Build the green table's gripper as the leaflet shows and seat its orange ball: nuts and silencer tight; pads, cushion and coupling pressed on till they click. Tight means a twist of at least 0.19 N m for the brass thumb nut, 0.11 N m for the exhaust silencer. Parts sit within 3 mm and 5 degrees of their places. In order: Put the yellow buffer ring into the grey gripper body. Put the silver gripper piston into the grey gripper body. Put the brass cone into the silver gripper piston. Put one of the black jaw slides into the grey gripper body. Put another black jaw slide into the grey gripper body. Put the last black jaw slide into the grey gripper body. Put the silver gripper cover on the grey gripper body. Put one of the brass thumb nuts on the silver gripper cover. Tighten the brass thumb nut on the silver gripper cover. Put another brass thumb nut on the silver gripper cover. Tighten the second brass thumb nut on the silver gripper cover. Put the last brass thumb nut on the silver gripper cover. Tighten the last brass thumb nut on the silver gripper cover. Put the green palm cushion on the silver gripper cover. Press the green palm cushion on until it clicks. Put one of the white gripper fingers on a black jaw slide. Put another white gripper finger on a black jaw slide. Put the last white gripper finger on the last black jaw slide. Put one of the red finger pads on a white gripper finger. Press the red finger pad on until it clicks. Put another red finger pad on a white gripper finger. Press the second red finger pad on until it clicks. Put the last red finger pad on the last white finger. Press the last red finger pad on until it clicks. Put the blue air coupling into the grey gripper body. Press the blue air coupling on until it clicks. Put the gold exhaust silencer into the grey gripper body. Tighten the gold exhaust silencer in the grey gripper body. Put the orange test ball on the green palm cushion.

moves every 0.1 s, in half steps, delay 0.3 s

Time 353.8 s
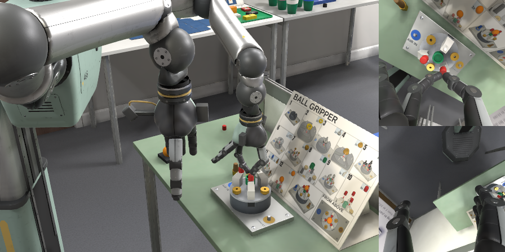C527 R489624448501600500506500600126t500425645i523574647m500574647r477574647e439543394 L533686540500600500583500444000t500510645i523397629m500494647r477399631e509582602

L498514504t500492497i500506505m500514494r500504503
Lt500492496i500506505m500515493r500503502
Lt500491496i500506505m500516493r500502501
L498514502t500490496i500507505m500518492r500501500
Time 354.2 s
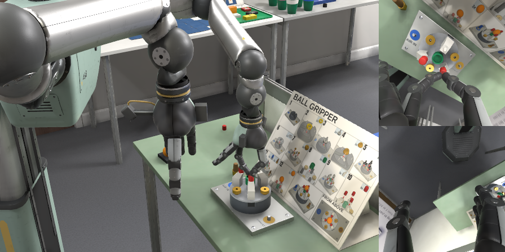C527 R488623448501600500506500600126t500425645i523574647m500574647r477574647e440543394 L533687540501600500583499444000t500509645i523401632m500494647r477403634e509583602

Lt500489495i500507504m500519491r500499500
Li500507504r500499499
Li500507504r500499499
Li500507504r500502501
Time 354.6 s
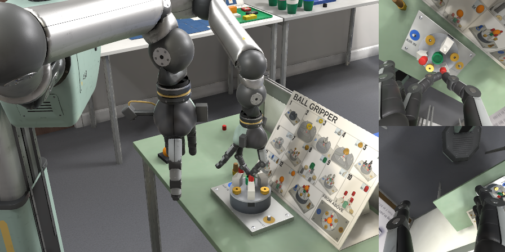C527 R488624448501600500506500600126t500425645i523574647m500574647r477574647e440543394 L533687540501600500583499444000t500509645i523408637m500494647r477411640e509583602

Li500507503r500504503
L498494504t500490495i500504502m500518491
L497474512t500496497i500495497m500510495r500498498
L493458531500498500500t500507500i500486492m500493499r500494496
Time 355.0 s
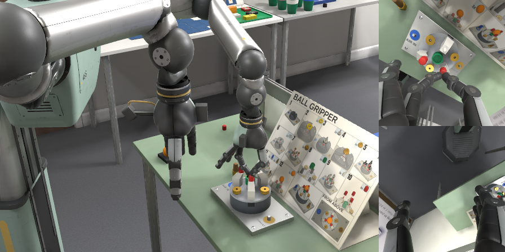C527 R488624448501600500506500600126t500425645i523574647m500574647r477574647e440543394 L533687540501600500583499444000t500509645i523416642m500494647r477411640e509583602

L490474574498490500500t500514500i500482489m500484500r500487490
L488498612498484500500t500513501i500484489m500484501r500487490
L486518630500476500500i500490492r500491493
L488524628500472500500
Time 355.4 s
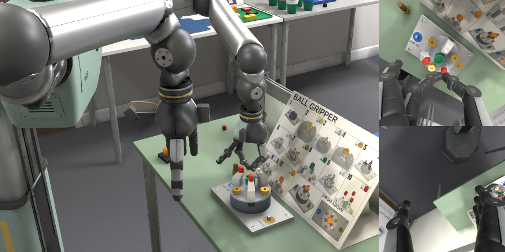C527 R489624448500600500506500600126t500425645i523574647m500574647r477574647e440543394 L533682543500600500583500444000t500510644i523414641m500495646r477413641e508580605

L490528626500468502500e451508588
L490526626500466502500i500497497r500496496
L490524626500464500500t500501500
L488526628500462500500r500497497
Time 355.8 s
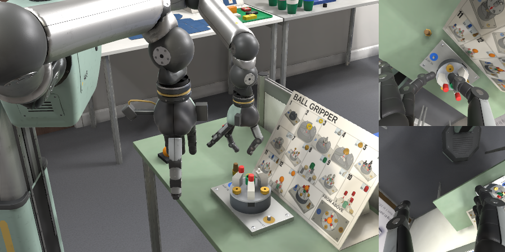C527 R488623449501600500506500600126t500425645i523574647m500574647r477574647e439543394 L531684569501600499591499459025t500522645i523400631m500479647r477402633e499582628

L488526628500460500500
L488526628500460500500e442506555
L487526624500462500500
L490526626502462500500
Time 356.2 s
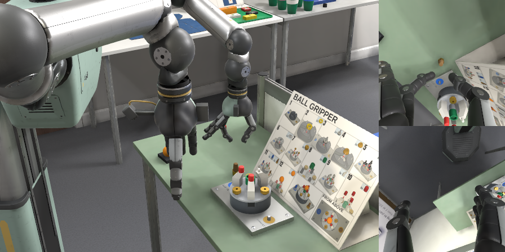C527 R489623448501600500506500600126t500425645i523574647m500574647r477574647e439543394 L529691597500600499599500485026t500523645i523400631m500479647r477401633e486584646

L490526626502464500500
L490526626500466500500r500496496
L490526626500468500500
L489526624502472500500e479506510
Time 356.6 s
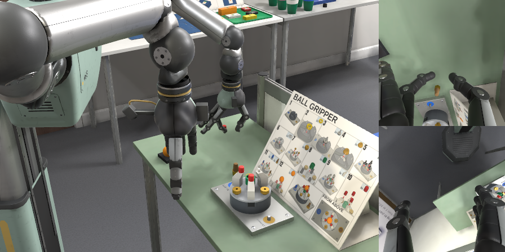C527 R489623449501600500506500600126t500425645i523574647m500574647r477574647e439543394 L527697625500600499599501516027t500523645i523400631m500479647r477401632e473586658

L491526618502480500500e492506503
L491530602500486498500
L493534567
L496532533502498500500
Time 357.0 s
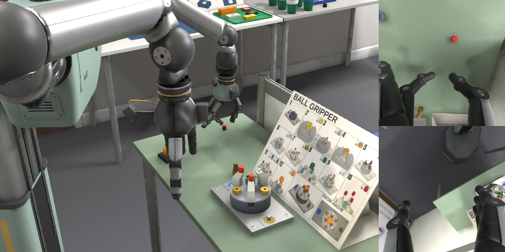C527 R488623449501600500506500600126t500425645i523574647m500574647r477574647e439543394 L525703654499600499592501539027t500523645i523400631m500479647r477401632e465588662

L497520510
L498504500
hold
hold
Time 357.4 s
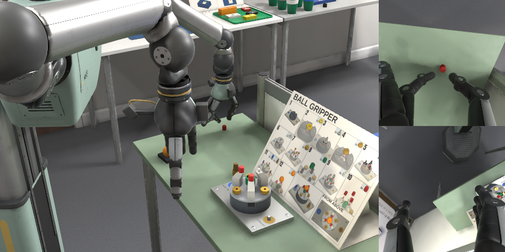C527 R489623449501600500506500600126t500425645i523574647m500574647r477574647e440543394 L524711670499600499589501545027t500523645i523400631m500479647r477401632e466591661

hold
hold
L500498496
L499498494
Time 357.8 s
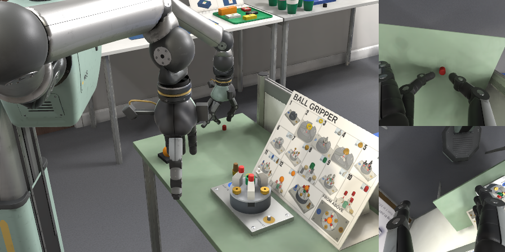C527 R488623449501600500506500600126t500425645i523574647m500574647r477574647e440543394 L524711670500600499589501545027t500523645i523400631m500479647r477401632e466592661

hold
hold
hold
L498514498
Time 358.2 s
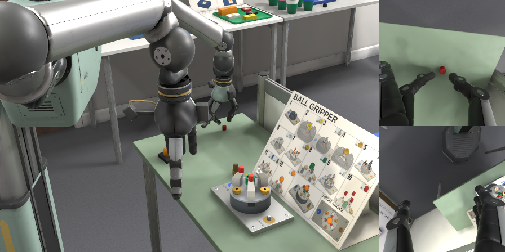C527 R489623449500600500506500600126t500425645i523574647m500574647r477574647e440543394 L524711669500600499589501545027t500523645i523400631m500479647r477401632e466592661

L500528496502500498500
L500530496
L498522500
L498512500
hold
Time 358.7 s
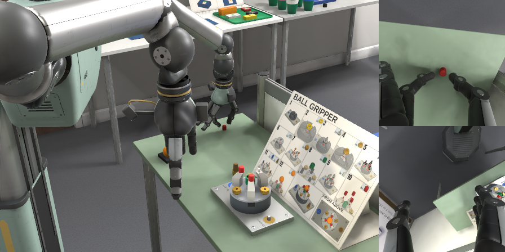C527 R488623449501600500506500600126t500425645i523574647m500574647r477574647e440543394 L524715669500600500589500545027t500523645i523400631m500479647r477401632e467594660

hold
hold
Lt500498500i500498498m500502500r500497497
L498496500t500495500m500505500
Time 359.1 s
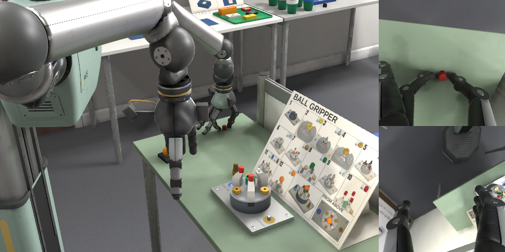C527 R488623449501600500506500600126t500425645i523574647m500574647r477574647e440543394 L524718669500600500589500545026t500523645i523400631m500479647r477401632e468596659

hold
Lt500495500m500505500
Lt500495500m500505500
Lt500495500m500505500
Lt500495500m500506500
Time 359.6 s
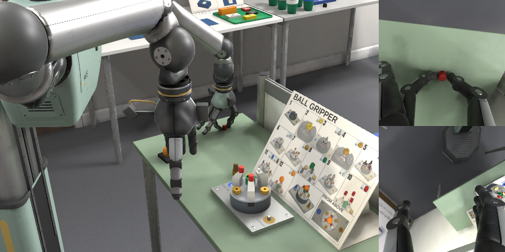C527 R489623449500600500506500600126t500425645i523574647m500574647r477574647e440543394 L524718669500600500589500545018t500519645i523400632m500483647r477401633e468595659

Lt500497499m500505498
Lt500494497i500500499m500511495r500499499
Lt500491496i500504503m500515493r500503502
Lt500491496i500506505r500505504
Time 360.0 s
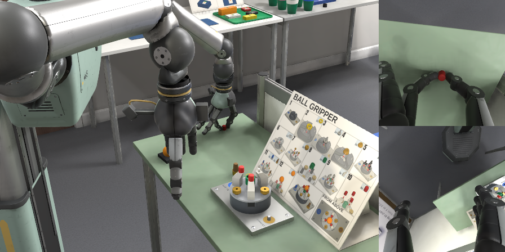C527 R489623449501600500506500600126t500425645i523574647m500574647r477574647e440543394 L524718669500600500589500545012t500516646i523400632m500486648r477402633e468595659

Lt500490496i500505504m500515494r500505504
L498494498i500503502r500503502
L497472494i500503502
L500448482
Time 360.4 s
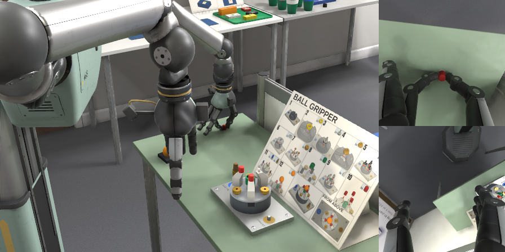C527 R489623449500600500506500600126t500425645i523574647m500574647r477574647e440543394 L524718669500600500589500545010t500515645i523407638m500487646r477408638e468595659

L504444447i500503502r500503502
L510452410
L514460390500502500500e519484492
L515466382e529486485
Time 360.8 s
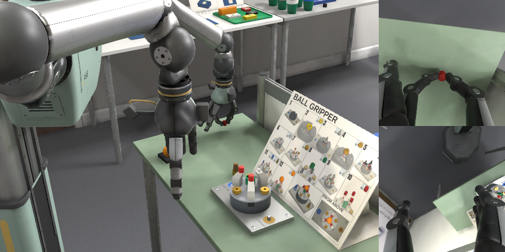C527 R489623449500600500506500600126t500425645i523574647m500574647r477574647e440543394 L524711666501600500589499545010t500515645i523410640m500487646r477410639e466592661

L515470380e538492478
L515472380
L513472382
L513470382500502500500
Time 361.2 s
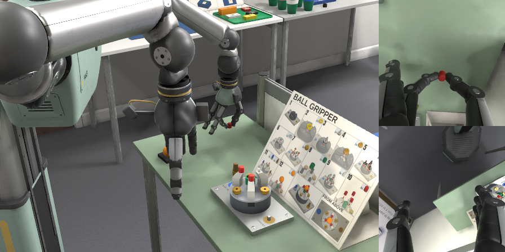C527 R489623449500600500506500600126t500425645i523574647m500574647r477574647e440543394 L528703642501600500590499544010t500515645i523413641m500487646r477413641e468588661

L515470382
L515472382e559494447
L515472380e562492439
L515470380498502500500e559496435
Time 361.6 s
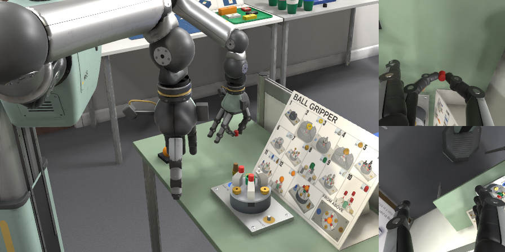C527 R489623449500600500506500600126t500425645i523574647m500574647r477574647e440543394 L531697615501600500590499544010t500515645i523413641m500487646r477413641e477588654

L513472382e555498432
L513472382e554496424
L515472384e553496416
L515472384e552498408
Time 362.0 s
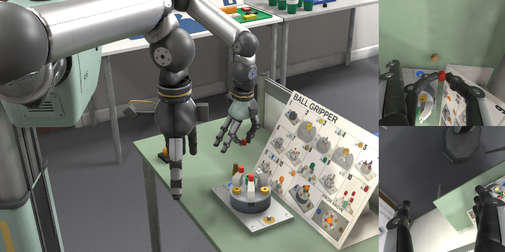C527 R489624449500600500506500600126t500425645i523574647m500574647r477574647e440543394 L535691589501600500590499543010t500515645i523413641m500487646r477413641e490587642

L514476390e542494409
L513482398500502498500e536486409
L507502433e525486431
L500520468
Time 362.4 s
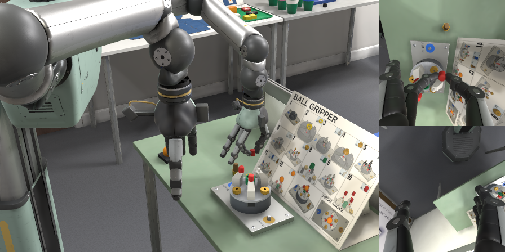C527 R489624448501600500506500600126t500425645i523574647m500574647r477574647e439543394 L539685563501600499590499543010t500515645i523413641m500487646r477413641e501586624

L501514490
hold
hold
hold
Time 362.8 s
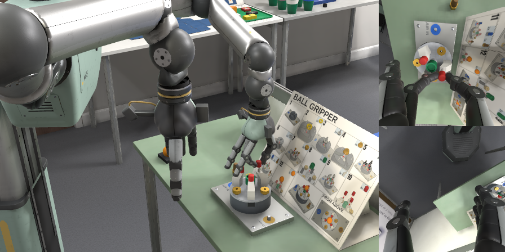C527 R489624448501600500506500600126t500425645i523574647m500574647r477574647e440543394 L540686549501600500591499542010t500515645i523413641m500487646r477413641e507584609

hold
hold
hold
L498500504
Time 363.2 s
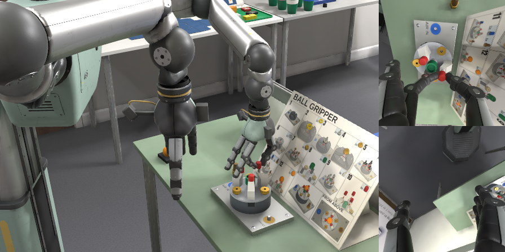C527 R489624448501600500506500600126t500425645i523574647m500574647r477574647e440543393 L540686550502600499591499542010t500515645i523413641m500487647r477413641e507584609

hold
hold
L496498502
hold
L498498502
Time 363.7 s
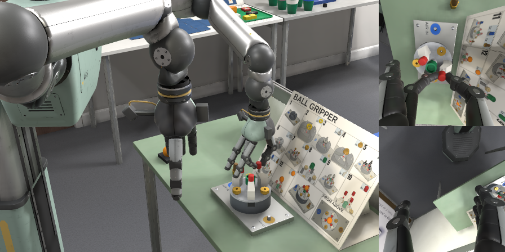C527 R489624448501600500506500600126t500425645i523574647m500574647r477574647e440543393 L541687550502600499591499542010t500515645i523413641m500487647r477413641e507585609

L500500502502500500500
hold
L500502502
hold
L498502502
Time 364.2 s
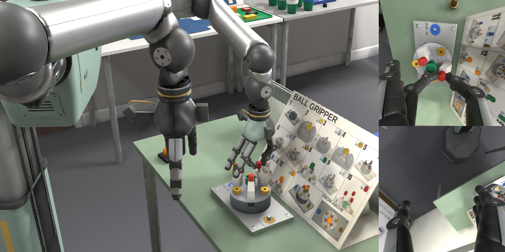C527 R489624448501600500506500600126t500425645i523574647m500574647r477574647e440543393 L541687550502600500591498542010t500515645i523413641m500487647r477413641e507585609

L496504502
hold
L498502502
L498506502
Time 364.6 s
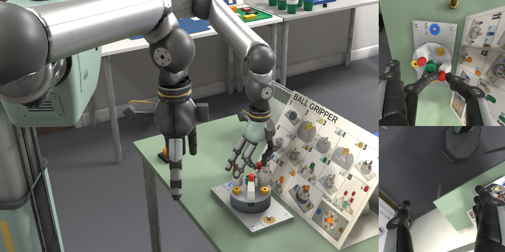C527 R489624448501600500506500600126t500425645i523574647m500574647r477574647e440543393 L541688550502600500591498542010t500515645i523413641m500487647r477413641e507585608

L498510502
L498506502
L498502502
L498502500
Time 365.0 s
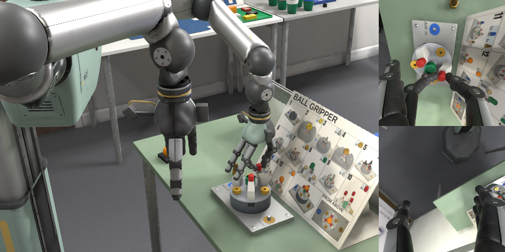C527 R489624448501600500506500600126t500425645i523574647m500574647r477574647e440543393 L541689550502600500591498542010t500515645i523413641m500487647r477413641e507586608

L498502500
L498502502
L498504502
hold
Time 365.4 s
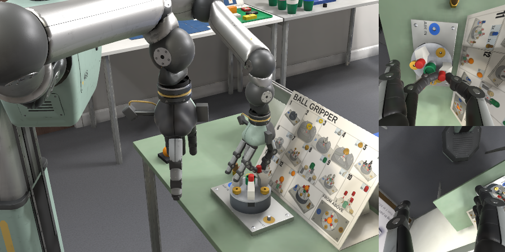C527 R489624448501600500506500600126t500425645i523574647m500574647r477574647e440543393 L541690550502600500591498542010t500515645i523413641m500487647r477413641e507586608

L498498502
hold
hold
hold
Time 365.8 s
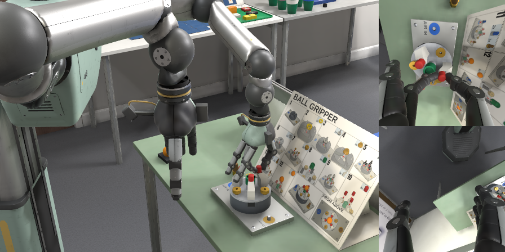C527 R488624448501600500506500600126t500425645i523574647m500574647r477574647e440543393 L541690550502600500591498542010t500515645i523413641m500487647r477413641e507587608

hold
hold
hold
Lt500494498m500509496
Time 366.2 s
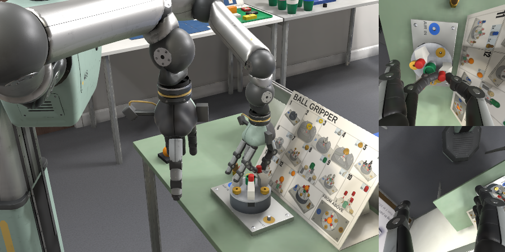C527 R489624448500600500506500600126t500425645i523574647m500574647r477574647e440543393 L541690550502600500591498542010t500515645i523413641m500487647r477413641e507587608

Lt500499500m500502500
Lt500501500m500499500
hold
Lt500501500
Lt500501500m500499500
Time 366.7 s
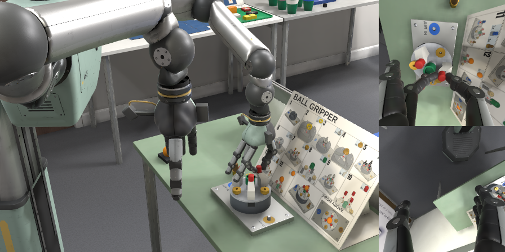C527 R489624448501600500506500600126t500425645i523574647m500574647r477574647e440543393 L541690550502600500591498542012t500516645i523413641m500486647r477413641e507587608

Lt500504500m500497500
Lm500496500
Li500496498r500496498
Lt500501500i500492494r500492494
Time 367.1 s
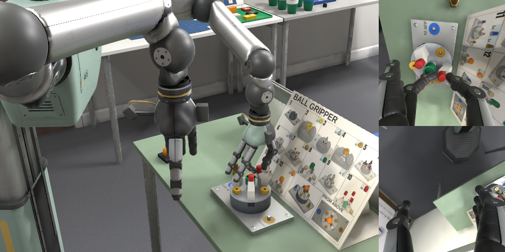C527 R489624448500600500506500600126t500425645i523574647m500574647r477574647e440543393 L541690550502600500591498542015t500517645i523413641m500485647r477413641e507587608

L496490502i500490492r500490492
L496472500500500502500i500492494r500491493
L498464500498500504500r500493494
L498478500r500495496
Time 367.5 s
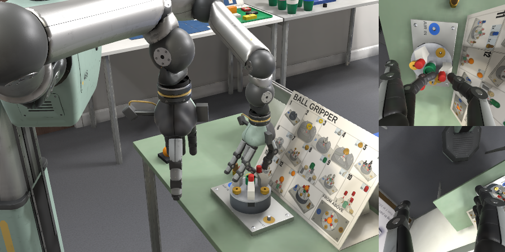C527 R489624448501600500506500600126t500425645i523574647m500574647r477574647e440543393 L541690550501600500591498542021t500520645i523409639m500481647r477409639e507587608

Li500496496m500501500r500496497
Li500496496
L498498502r500496497
Lt500497500i500495495m500504500r500494495
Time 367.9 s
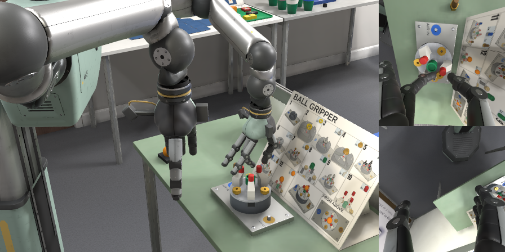C527 R488624448501600500506500600126t500425645i523574647m500574647r477574647e440543393 L541685550500600500591500542022t500520645i523402634m500481647r477405636e507584609

Lt500495500m500506500
Lt500495500m500506500
Lt500495500m500506500
Lt500495500m500506500
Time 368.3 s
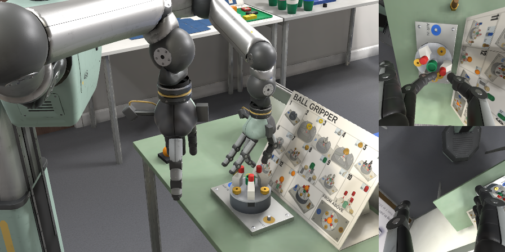C527 R489624448500600500506500600126t500425645i523574647m500574647r477574647e440543393 L541685550500600500591500542018t500519645i523403634m500483647r477400632e507584609

Lt500495500m500506500
Lt500495500m500506499
L498504502t500495500
L498510502t500495500
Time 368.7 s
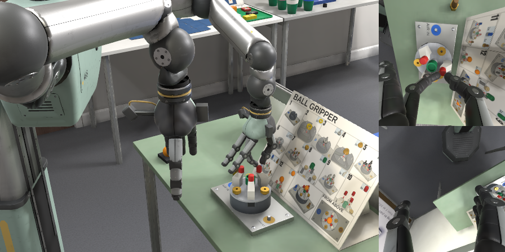C527 R489624448501600500506500600126t500425645i523574647m500574647r477574647e440543393 L541685550500600500591500542005t500513645i523402634m500491647r477398630e507584609

L498512500t500497499m500505498
L498514502t500496498i500497498m500507498r500502501
L498514502t500492496i500499500m500513495r500504503
L498514504t500490495i500503503m500517492r500507505
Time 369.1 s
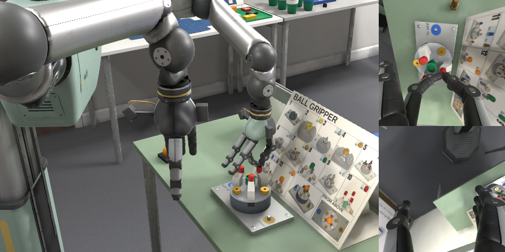C527 R488623448501600500506500600126t500425645i523574647m500574647r477574647e440543393 L541686550500600500591500542000t500509645i523402634m500494646r477398630e507584609

L498514504t500492496i500506505m500513495r500505504
Lt500495497i500504503m500508497r500501501
Li500501501r500497498
hold
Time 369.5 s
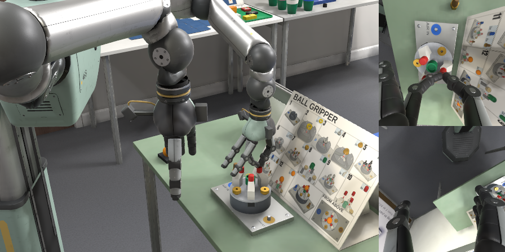C527 R488624448501600500506500600126t500425645i523574647m500574647r477574647e440543394 L540686550500600500591500542000t500509645i523403634m500495646r477407637e507585608

Lt500494498r500497498
L498514504i500499499
L498490504t500495498m500507498
L493468513t500502499i500496497m500499500r500496497e497472512
L479460532t500511500i500492493m500487500e492454533
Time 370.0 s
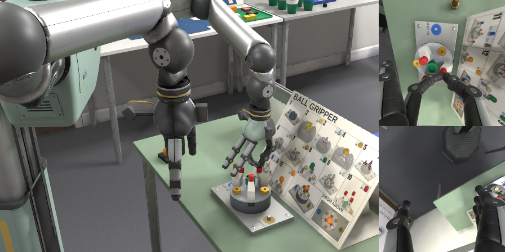C527 R488624448501600500506500600126t500425645i523574647m500574647r477574647e440543394 L540686550500600500591500542000t500510645i523405636m500496645r477406636e507585608

L457476569t500514501i500493494m500482501r500496497e477468569
L440498599500498500500t500512501i500493494r500496496e464488596
L436516612i500495495r500496496
L438522611i500496496
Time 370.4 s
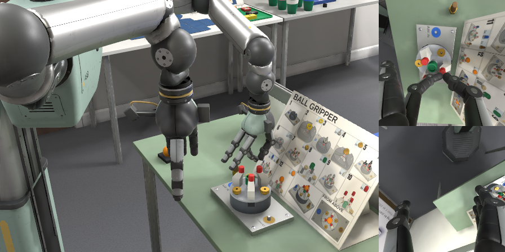C527 R489624448500600500506500600126t500425645i523574647m500574647r477574647e440543394 L539682553500600500591500542002t500512644i523404635m500493646r477403634e506580612

L438524609i500498498
L438522609
L436522610500498500500
L436522610r500496497
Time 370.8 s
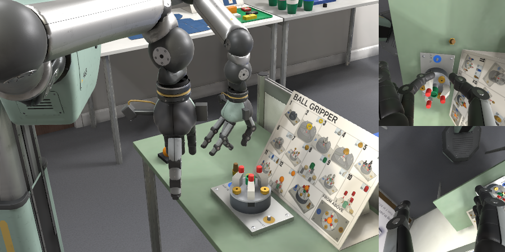C527 R488623449501600500506500600126t500425645i523574647m500574647r477574647e440542393 L526684576500600500590500543028t500524645i523399630m500478647r477403634e496579634

L436522610
L436524612
L438524611500498500500r500496496
L437522607
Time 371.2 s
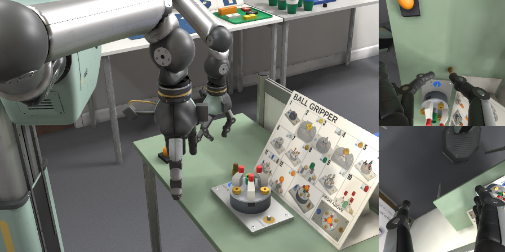C527 R488623449500600500506500600126t500425645i523574647m500574647r477574647e440542393 L513689600500600500590500544029t500524645i523397629m500478647r477402634e477581654

L437522607r500496497
L437522607r500497498
L438522609502498500500r500497497e396508522
L439522605r500499499e405508512
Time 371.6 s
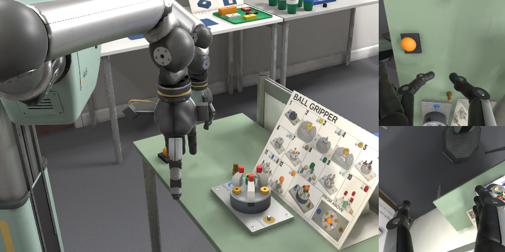C527 R488623449501600500506500600126t500425645i523574647m500574647r477574647e440542393 L499694625500600500590500544029t500524645i523397629m500478647r477401632e453583668

L442524599r500498498e420506505
L453528582e448498504
L469534552e488496501
L485532524
